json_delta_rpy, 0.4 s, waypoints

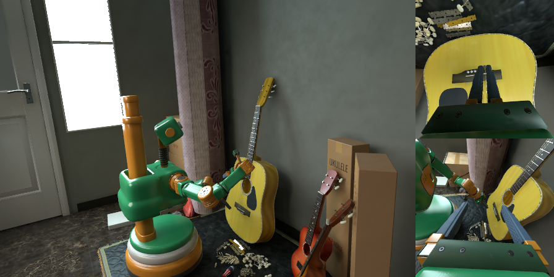R 321 -250 516, 26 86 -45, 96 -27 4, 80. L 426 -24 221, 56 -7 -82, 11 99 0, 7. Camera -372 -1288 957, 47 86 -19, 87 -49 -7

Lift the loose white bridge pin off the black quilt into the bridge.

{"right": {"position": {"x": -0.1, "y": 0.0, "z": 0.1}, "rotation": {"roll": 0.0, "pitch": -0.1, "yaw": 0.0}}, "left": {"position": {"x": 33.0, "y": -5.5, "z": 7.9}, "rotation": {"roll": 0.4, "pitch": 0.0, "yaw": 4.5}, "grip": 0.06}}
